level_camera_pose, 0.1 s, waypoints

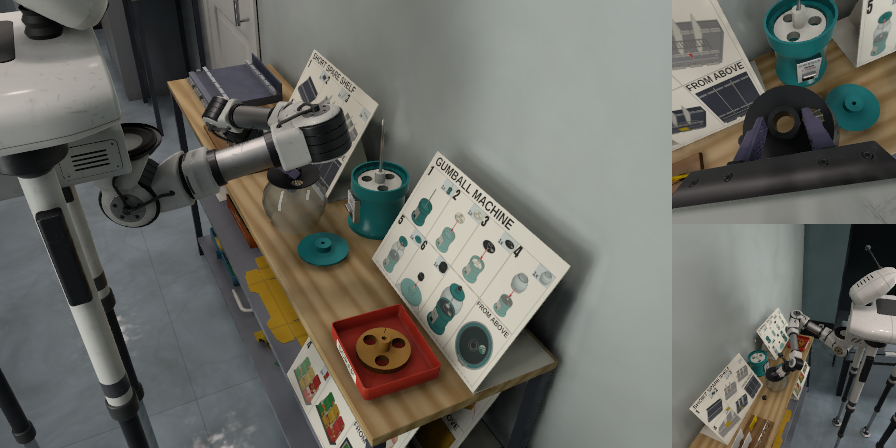R -106 755 1234, 69 71 14, 21 -1 -98, 50. Camera 909, 0 60 80, 100 0 0
R474689559569571514521499402050

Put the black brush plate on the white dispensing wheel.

R474689559569571514521499402030
